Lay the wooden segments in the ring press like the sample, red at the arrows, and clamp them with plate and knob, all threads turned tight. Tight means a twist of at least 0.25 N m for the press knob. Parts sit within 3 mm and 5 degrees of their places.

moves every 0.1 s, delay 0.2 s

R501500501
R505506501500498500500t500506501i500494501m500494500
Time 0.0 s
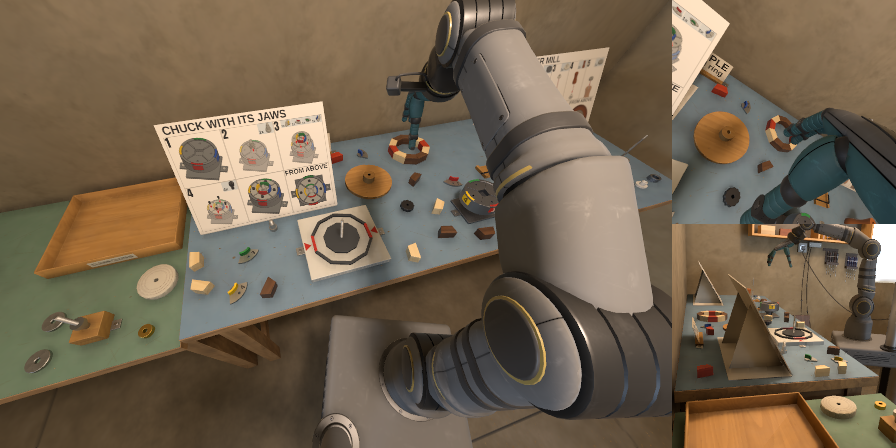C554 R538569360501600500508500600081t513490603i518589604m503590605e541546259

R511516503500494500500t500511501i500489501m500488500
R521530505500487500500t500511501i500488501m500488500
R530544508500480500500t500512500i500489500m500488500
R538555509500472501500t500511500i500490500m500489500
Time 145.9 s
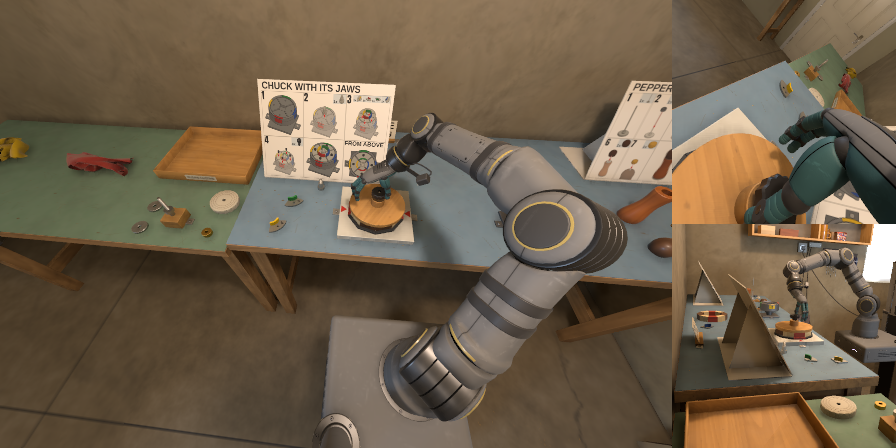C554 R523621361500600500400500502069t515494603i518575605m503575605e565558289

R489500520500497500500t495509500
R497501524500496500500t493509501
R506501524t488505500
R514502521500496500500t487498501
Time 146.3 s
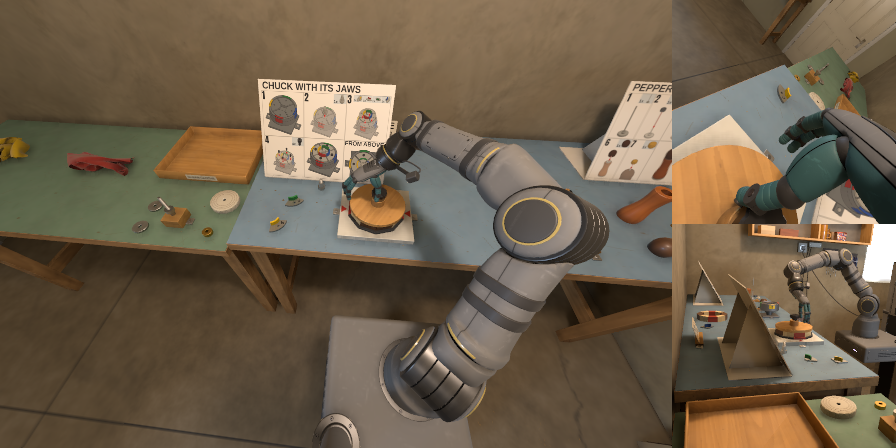C554 R518620364500600499400500499057t527506604i518575605m503575605e564561294

R520502514500496500500t487492500
R524502505t486487500
R524502496500497500500t490484499
R521502487500497500500t496483499
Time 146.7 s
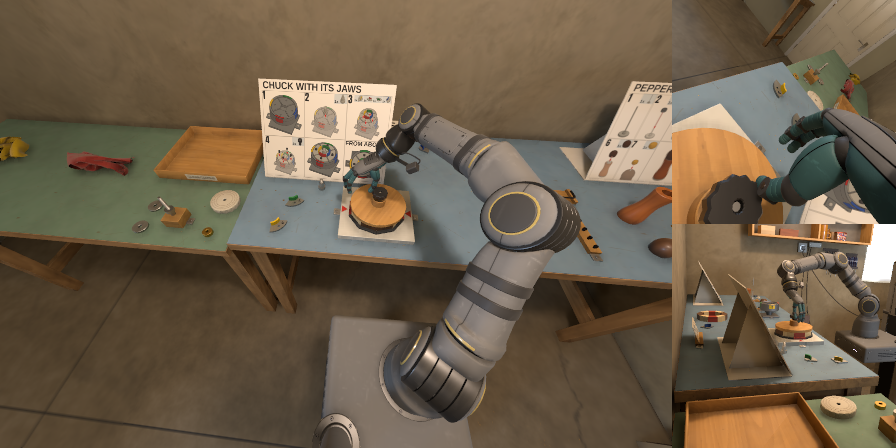C554 R521620369500600499400500495046t511517604i518575605m503575605e565565298

R514501481500497500500t501487499
R507500477500497500500t505491500
R499499477500497500500t508496501
R491500479500497500500t510500501
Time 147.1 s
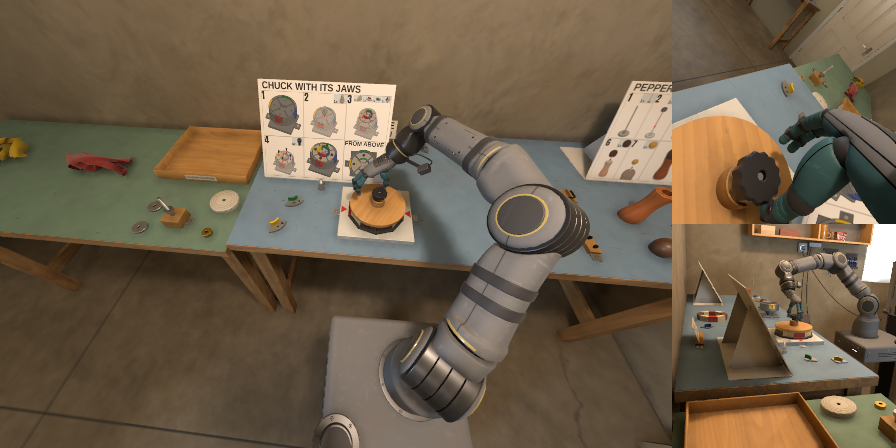C554 R526621365500600500400500492064t502499602i518575605m503575605e567563294

R484500484t511503502
R479500492500497501500t509506501
R478500501500497500500t505509501
R480500510500497500500t500511501
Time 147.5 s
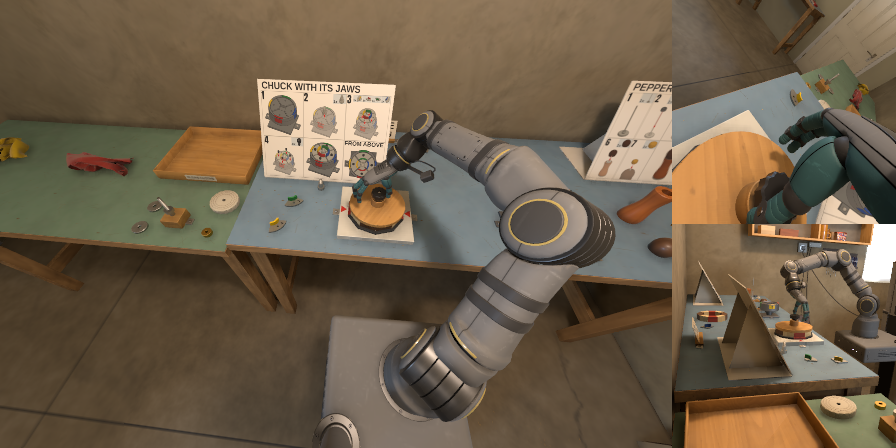C554 R524621360500600500401500489069t514493603i518575605m503575605e566560291

R485500517500497500500t496510501
R492501522500497500500t495508500
R500501525500496501500t490505500
R509502524t488500500
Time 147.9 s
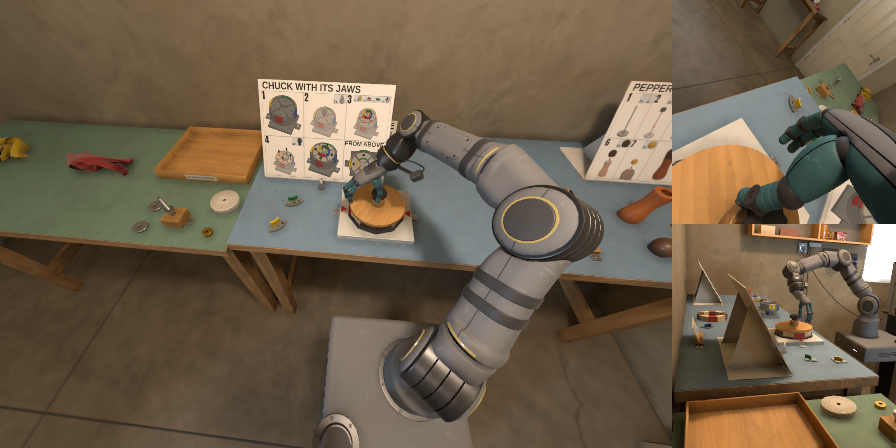C554 R518621362500600500401500487057t526505604i518575605m503575605e565562296

R517502518500496500500t487494501
R522502511t486489500
R524503502500497500500t490485500
R523502493500497500500t495483500
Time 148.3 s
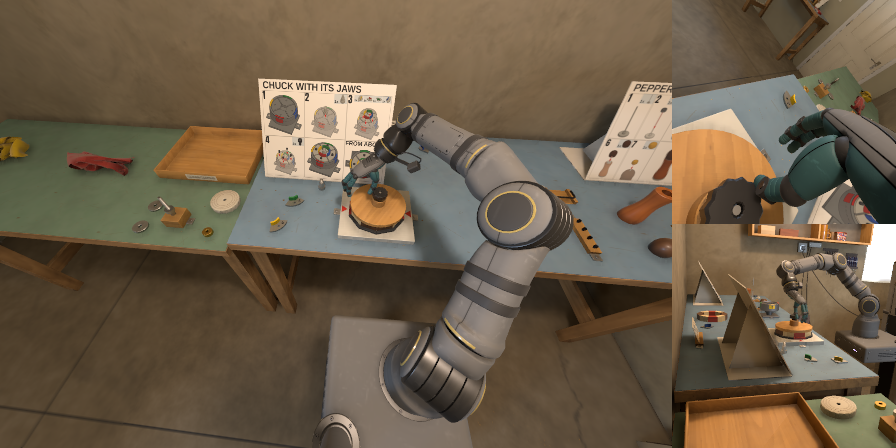C554 R520620367500600500401500483045t513518604i518575605m503575605e565566300

R519501485500497500500t501485500
R512500479500497500500t504490500e510491483
R510500482t507494500
R514499495t509499501
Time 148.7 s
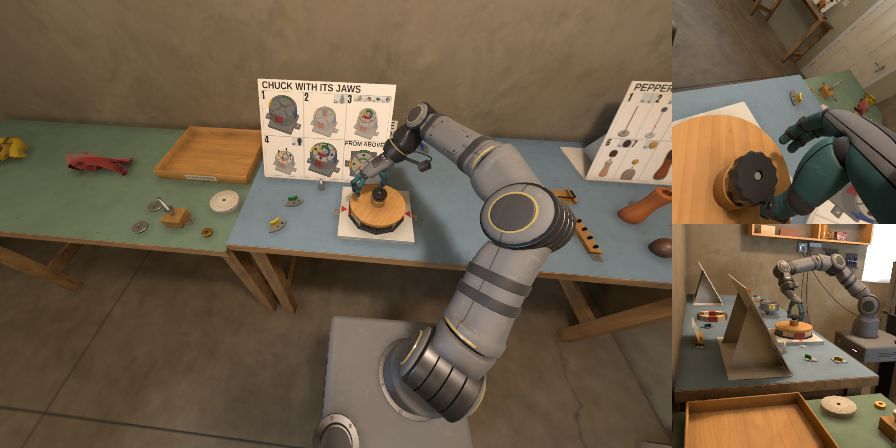C554 R526621365500600500402500479062t502500603i518575605m503575605e567565297

R516498506t512502501
R514498509t507504501
Rt503505501
Rt500505501
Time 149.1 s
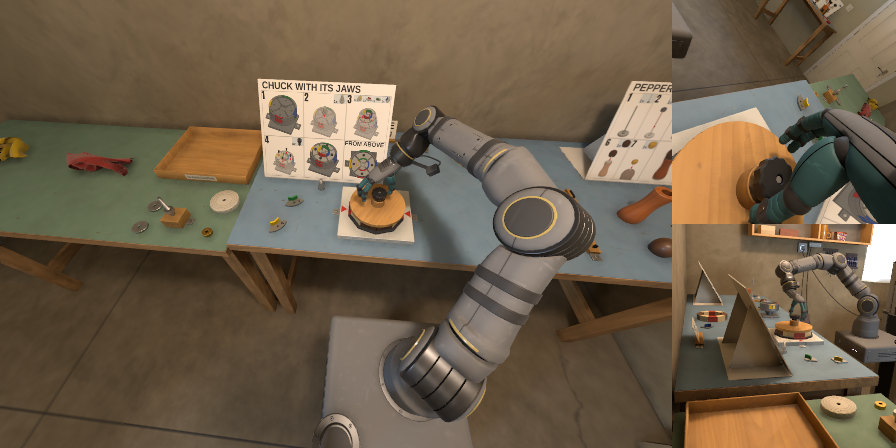C554 R530621364500600500402500478065t512498604i518575605m503575605e569566297

R501500501
hold
hold
hold
Rt500501500i500498500m501498500
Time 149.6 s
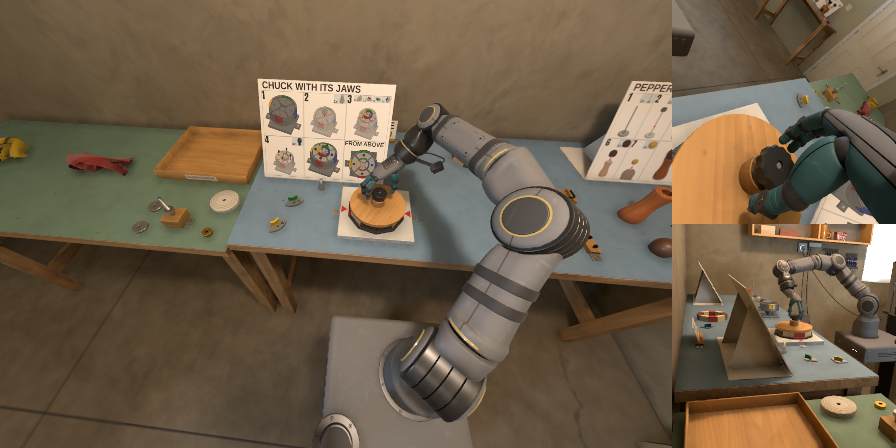C554 R531621365500600500402500478059t513503605i518575605m503575605e569566297

Rt500504500i500495500m501495500
hold
Rt500504500i500495500m500495500
Rt500504500i500495500m500495500
Rt500504500i500495500m500495500
Rt500504500i500495500m500495500
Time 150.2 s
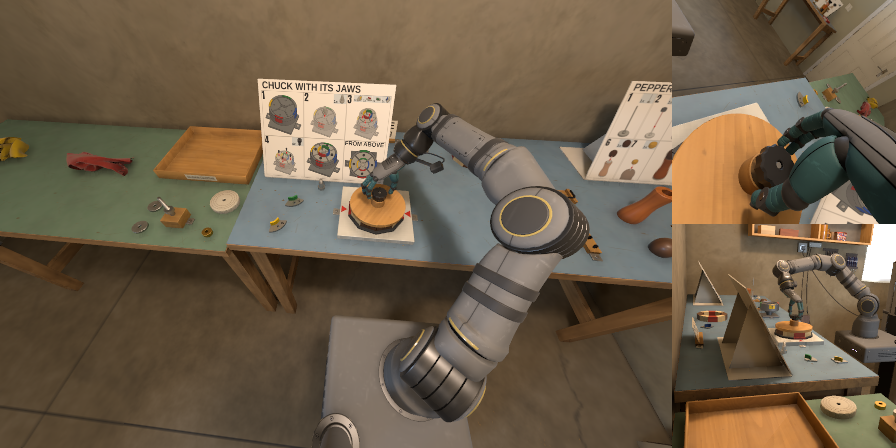C554 R531621365500600500402500478050t513507605i518569605m504570605e569566297

Rt500504500i500495500m500495500
Rt500504500i499500500m500495500
Rt500504500i500501500m499500500
Ri500496499m500498499
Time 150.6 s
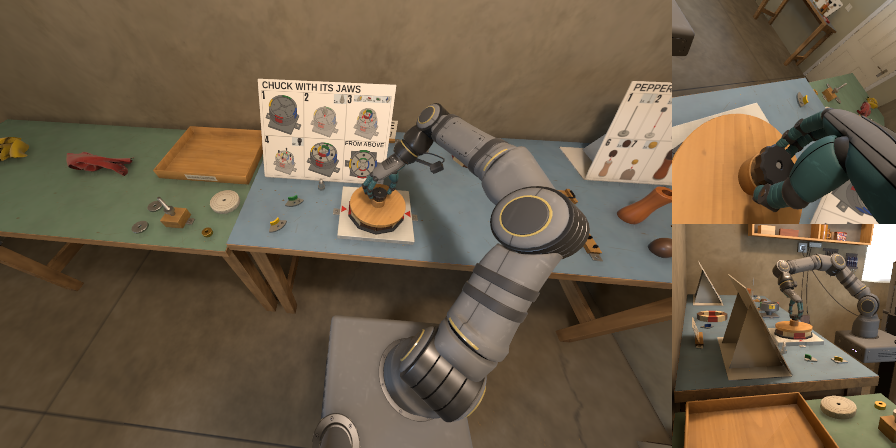C554 R531621365500600500402500478041t513512605i518565605m504565606e569566297

Rt501515497i500487498m500494498
Rt502526493i499480496m500489497
Rt502530491i499479495m500488497
Rt502528492i499479495m501488497
R501499500500508500500t501521495i499484496m501491498
R501500500500519500500
R501499500500536500500t502523494i499483496m501490497
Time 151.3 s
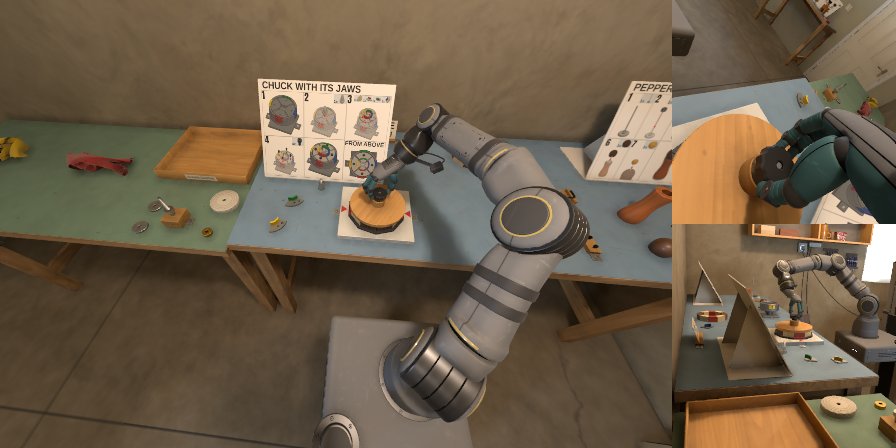C554 R531621365500600500402500478036t513515605i518563605m503563605e569566297

R500499500500551500500t503526493i499481495m500489497
R500499501500561500500t505529491i499479494m500488496
R500500501500566500500t506531490
R501500501500568500500
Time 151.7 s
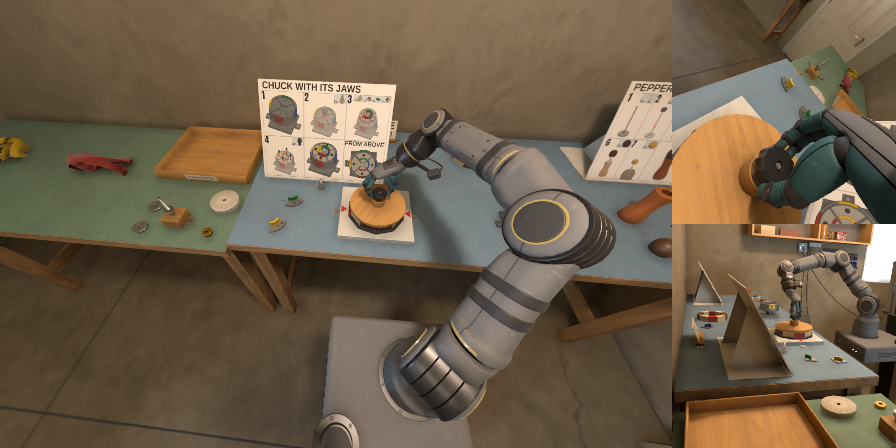C554 R531621365500600500401500516036t510514604i519563605m504563605e567557286

R501500501500568500500m500489497
R502500501501561500500
R502500501501552500500t512532490
R501500501500500500500t515532491
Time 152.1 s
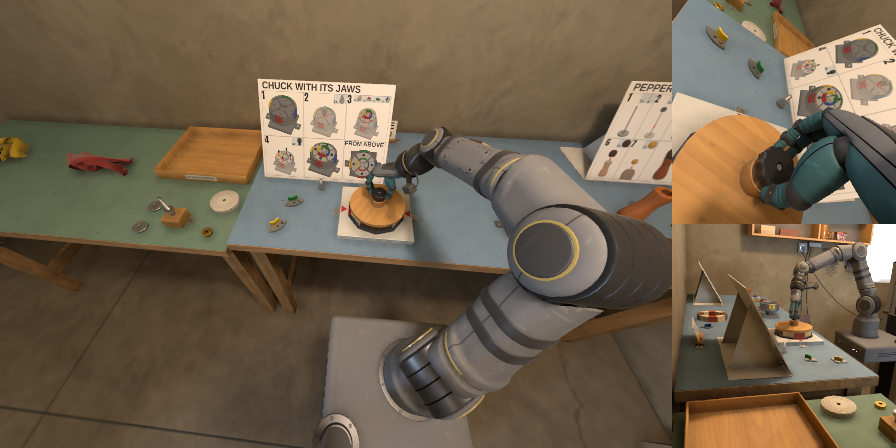C554 R531621365500600499436500577035t505514604i520561605m503562605e550548272

Rt517531490m500488496
hold
Rt516532490
hold
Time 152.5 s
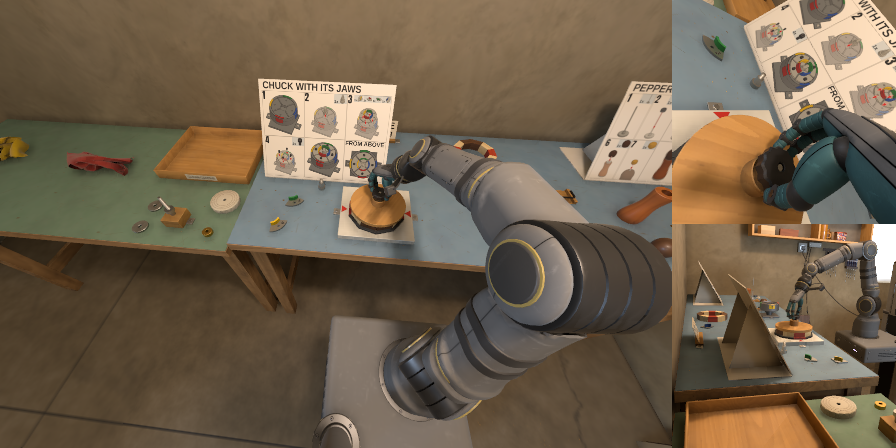C554 R531621365500600499445500583035t508514604i520561605m503562605e549548272

Rt513531490m501490497
Rt506515497i498491498m500495499
Rt499500500i500500501m499500500
Rt500499500i500501500m500501500
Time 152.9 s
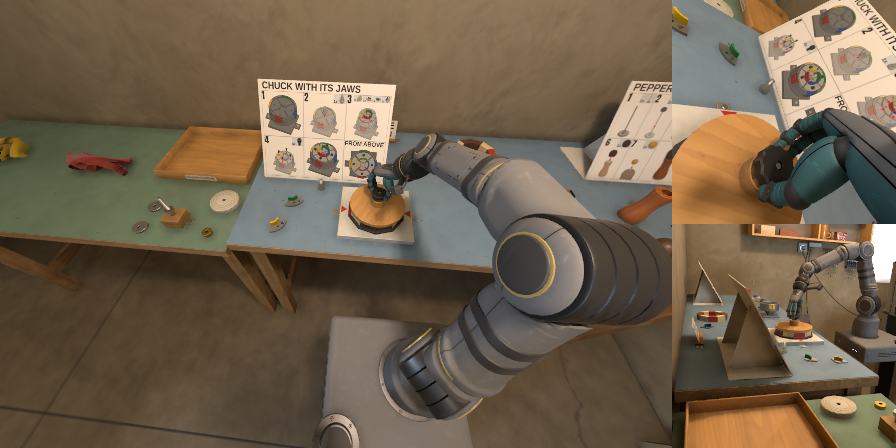C554 R531621365500600499441500581035t510514604i520562605m503562605e550548272

Rt501499500i500501500m500502500
Rt501499500i500502500m501502500
Rt501498500i500503500m500503500
Rt503492500i500509500m500509500
Rt504488500i499514500m500513500
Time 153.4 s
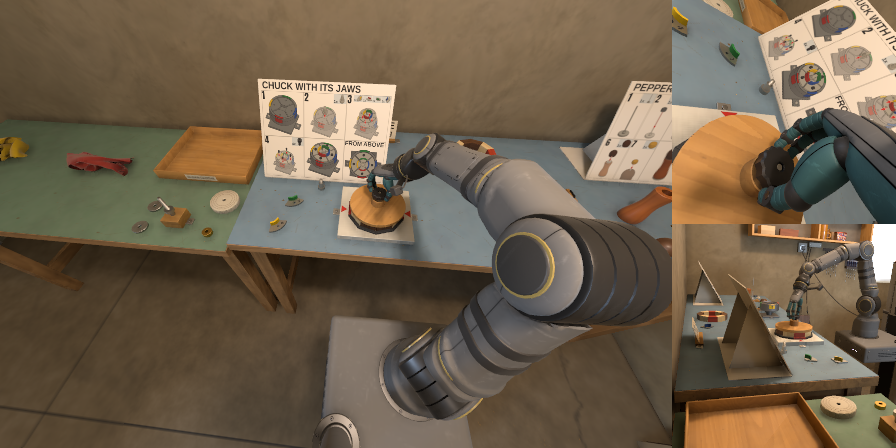C554 R531621365500600499442500581041t508511604i520564605m503564605e550548272

Ri498513500m501512500
Ri498507500
Rt501498500
hold
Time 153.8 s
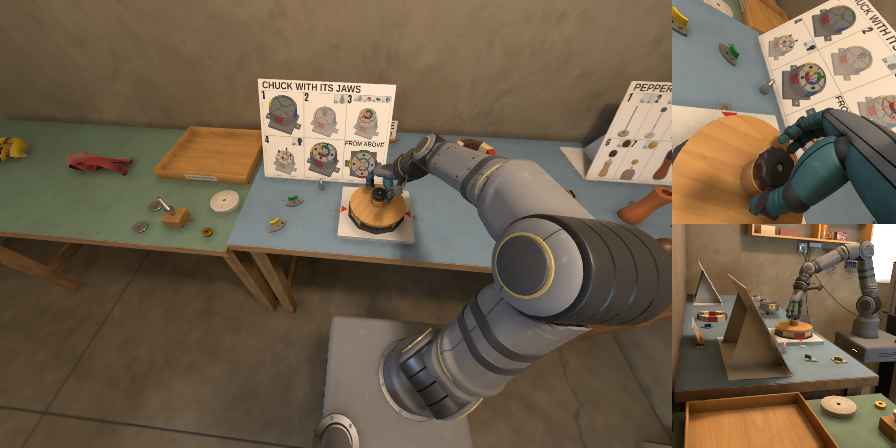C554 R531621365500600499442500581065t512500604i518578606m503577605e550548272

R500494500
R500484500
R501470497
R501457493
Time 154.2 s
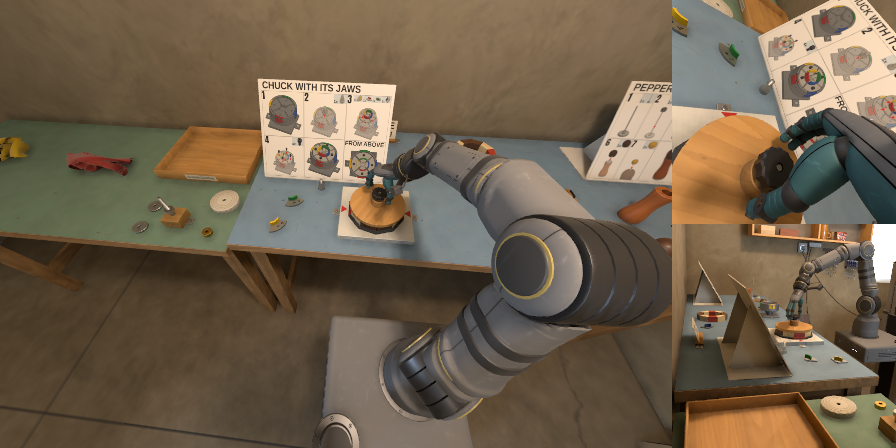C554 R531619365500600499442500581067t513499604i518579606m504579605e549547272

R502450486
R503448479
R503452475
R502457475e461502478
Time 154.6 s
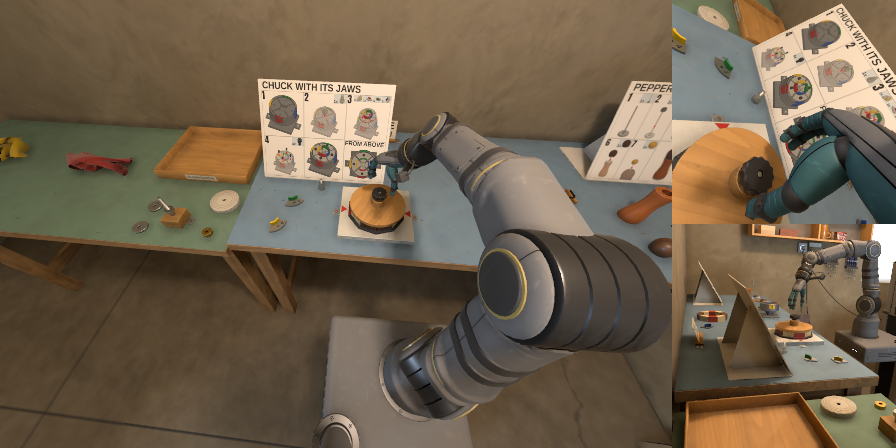C554 R531606362500600500442500582067t513499604i518579606m504579605e540546265

R502465478
R502472482
R502481488
hold
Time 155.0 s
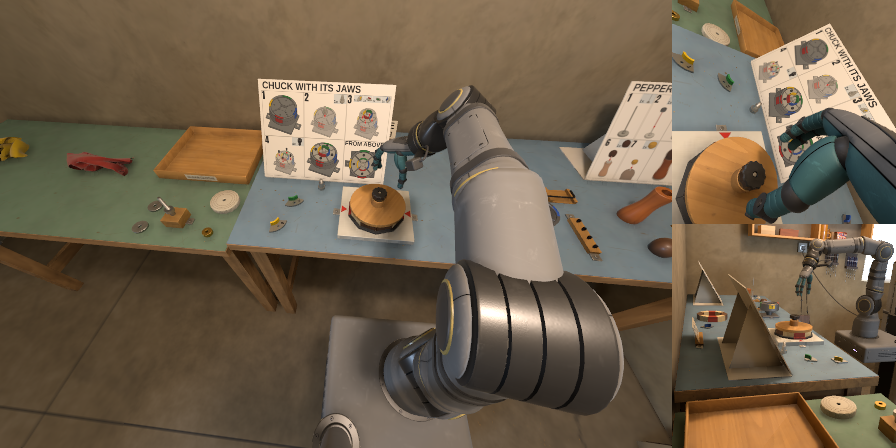C554 R532594354500600500442500582067t513499604i518579606m504579605e530547259

hold
hold
hold
hold
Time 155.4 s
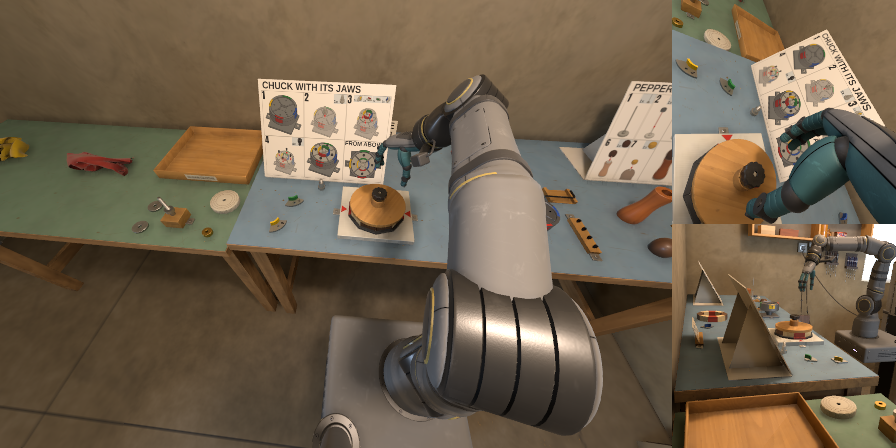C554 R532591353500600500442500581067t513499604i518579606m504579605e528547258

hold
hold
hold
hold
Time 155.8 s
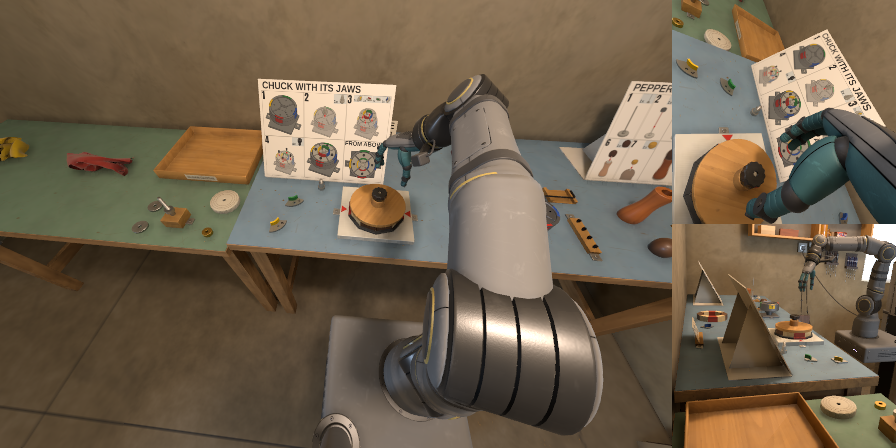C554 R532591353500600499442500581067t513499604i518579606m504579605e528547258

hold
hold
hold
hold
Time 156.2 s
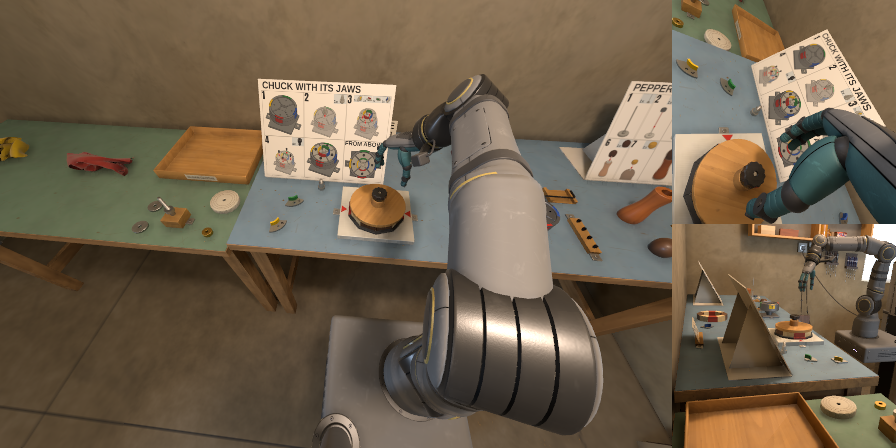C554 R532591353500600499442500581067t513499604i518579606m504579605e528547258

done
